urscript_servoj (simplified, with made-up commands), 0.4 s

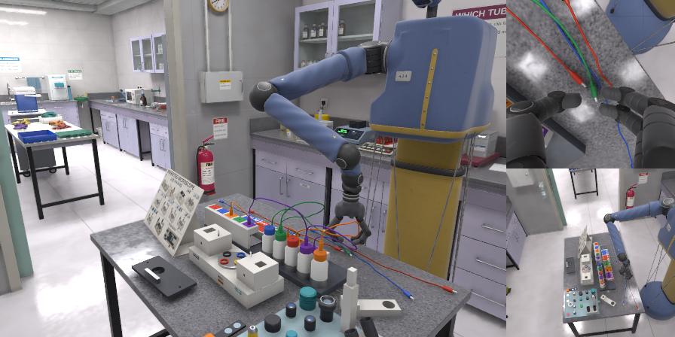R joints 75 26 -118 113 -63 -26 47, 523 -66 48, 0 0 -100, -60 80 0, 28, tips 0 -25 158, 15 24 160, -15 25 160. Torso joints 918. Base. Camera 1669 499 690, -71 -65 -27, -68 74 -1
servoj([1.3073, 0.4473, -2.0513, 1.9651, -1.0997, -0.4463, 0.8274])
rq_move(209)
set_thumb([0.000, -0.025, 0.158])
set_index([0.015, 0.024, 0.160])
set_middle([-0.015, 0.025, 0.160])
set_torso([0.918])
set_base([0.000, 0.000, 0.0000])

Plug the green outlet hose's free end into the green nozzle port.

servoj([1.3165, 0.4354, -2.1075, 1.9509, -1.0318, -0.4466, 0.4142])
set_thumb([0.000, -0.026, 0.158])
set_torso([0.920])
set_base([0.000, 0.000, -0.0003])
